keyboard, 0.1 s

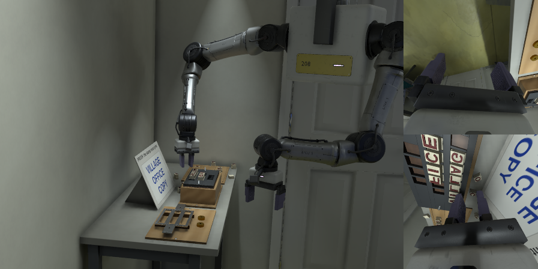R -48 491 1843, 0 100 0, -96 0 -29, 26. L 212 474 1352, 0 100 0, -79 0 62, 94. Base. Camera 612, 1 19 98, 100 -3 0

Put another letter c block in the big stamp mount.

R> a2 w5 e8
